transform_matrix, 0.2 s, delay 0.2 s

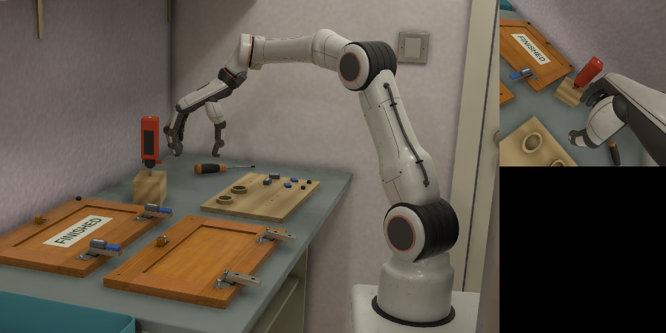R 594 -411 936, 0 0 -100, 100 5 0, 80, tips 21 16 177, 30 117 178, 6 117 178, -18 118 173, -39 121 155. Camera 274 1383 1391, 10 -96 -26, -99 -11 3
matrix: -0.049 0.999 -0.003 0.594 0.999 0.049 0.004 -0.411 0.004 -0.003 -1.000 0.936; gripper: 0.080; thumb: 0.021 0.016 0.177; index: 0.030 0.117 0.178; middle: 0.006 0.117 0.178; ring: -0.018 0.118 0.173; little: -0.039 0.121 0.155

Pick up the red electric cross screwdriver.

matrix: -0.048 0.999 0.000 0.684 0.999 0.048 -0.002 -0.431 -0.002 0.000 -1.000 0.936; thumb: 0.021 0.015 0.177; index: 0.030 0.116 0.178
